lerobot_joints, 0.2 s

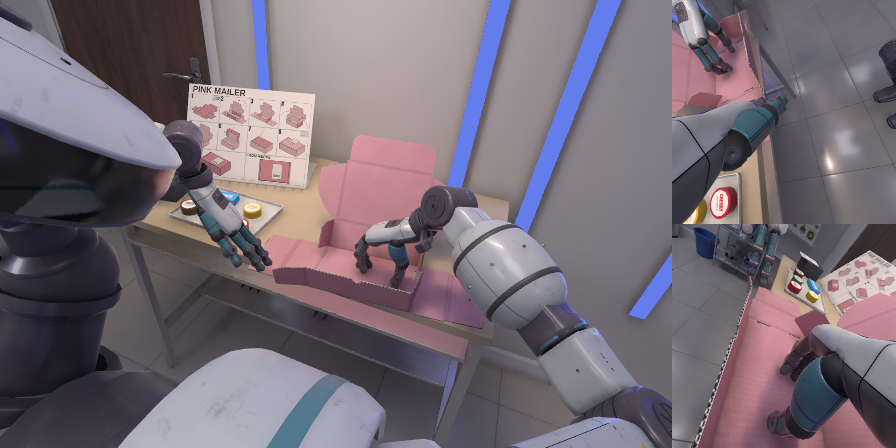R joints 88 43 -56 100 86 -70 -31, 723 -98 823, 0 0 -100, 22 98 0, 59, tips 21 18 153, 30 97 154, 6 98 154. L joints 127 67 -100 123 92 -69 -18, 572 267 870, -9 36 -93, -27 89 37, 35, tips 72 -128 91, 38 -178 119, 6 -190 126. Torso joints 353. Base. Camera 43 -249 1445, 76 30 -58, 39 -92 4
{"right_j1.pos": 88.4, "right_j2.pos": 43.0, "right_j3.pos": -56.5, "right_j4.pos": 100.4, "right_j5.pos": 85.9, "right_j6.pos": -69.8, "right_j7.pos": -31.0, "right_grip.pos": 49, "right_thumb_x.pos": 21.5, "right_thumb_y.pos": 18.2, "right_thumb_z.pos": 153.2, "right_index_x.pos": 29.7, "right_index_y.pos": 97.0, "right_index_z.pos": 154.3, "right_middle_x.pos": 6.0, "right_middle_y.pos": 97.7, "right_middle_z.pos": 154.3, "left_j1.pos": 126.9, "left_j2.pos": 66.8, "left_j3.pos": -100.0, "left_j4.pos": 122.8, "left_j5.pos": 91.8, "left_j6.pos": -69.5, "left_j7.pos": -18.4, "left_grip.pos": 30, "left_thumb_x.pos": 71.9, "left_thumb_y.pos": -128.1, "left_thumb_z.pos": 91.4, "left_index_x.pos": 38.1, "left_index_y.pos": -177.6, "left_index_z.pos": 118.8, "left_middle_x.pos": 5.9, "left_middle_y.pos": -189.7, "left_middle_z.pos": 125.9, "t1.pos": 353.0, "forward.pos": 0.0, "left.pos": 0.0, "turn_left.pos": 0.0}

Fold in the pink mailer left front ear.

{"right_j1.pos": 87.4, "right_j2.pos": 43.2, "right_j3.pos": -56.1, "right_j4.pos": 99.9, "right_j5.pos": 86.5, "right_j6.pos": -68.5, "right_j7.pos": -32.4, "right_grip.pos": 47, "right_thumb_x.pos": 20.6, "right_thumb_y.pos": 21.5, "right_thumb_z.pos": 154.0, "right_index_x.pos": 29.7, "right_index_y.pos": 98.0, "right_index_z.pos": 154.3, "right_middle_x.pos": 6.0, "right_middle_y.pos": 97.9, "right_middle_z.pos": 154.3, "left_j1.pos": 129.3, "left_j2.pos": 66.1, "left_j3.pos": -102.5, "left_j4.pos": 127.7, "left_j5.pos": 90.7, "left_j6.pos": -68.6, "left_j7.pos": -12.0, "left_grip.pos": 30, "left_thumb_x.pos": 72.0, "left_thumb_y.pos": -128.1, "left_thumb_z.pos": 91.4, "left_index_x.pos": 38.1, "left_index_y.pos": -177.6, "left_index_z.pos": 118.8, "left_middle_x.pos": 5.9, "left_middle_y.pos": -189.2, "left_middle_z.pos": 125.8, "t1.pos": 348.3, "forward.pos": 0.0, "left.pos": 0.0, "turn_left.pos": 0.0}
